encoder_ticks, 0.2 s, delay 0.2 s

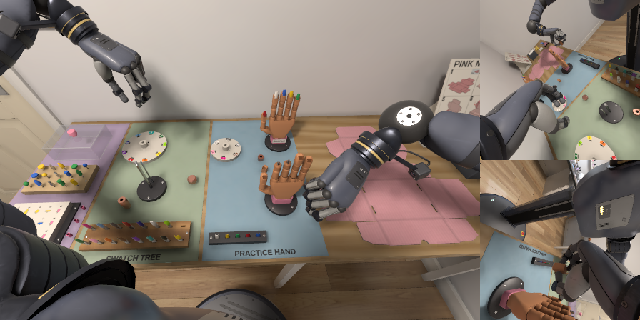R joints 95 42 -98 109 140 -71 -130, 372 -44 163, 6 57 -82, -100 10 0, 6, tips 18 32 106, 18 61 108, 7 44 68, -10 41 61, -21 40 55. L joints 92 78 -70 87 126 -99 -66, 440 411 276, 0 0 -100, -8 100 0, 28, tips 15 -25 125, 24 -68 125, 7 -69 125, -10 -40 66, -21 -39 60. Torso joints 646. Base. Head 19 50. Camera 123 25 551, 61 21 -77, 32 -95 0
3124,2523,935,3293,3642,1238,569,6,18,32,106,18,61,108,7,44,68,-10,41,61,-21,40,55,3099,2930,1249,3039,3477,917,1302,28,15,-25,125,24,-68,125,7,-69,125,-10,-40,66,-21,-39,60,646,0,0,2048,2263,2617

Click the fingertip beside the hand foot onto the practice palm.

3126,2400,978,3195,3672,1138,526,3,18,33,106,18,59,107,7,44,68,-10,42,61,-21,40,55,3098,2930,1249,3036,3477,917,1299,28,15,-25,125,24,-68,125,7,-69,125,-10,-40,66,-21,-39,60,646,0,0,2048,2262,2617
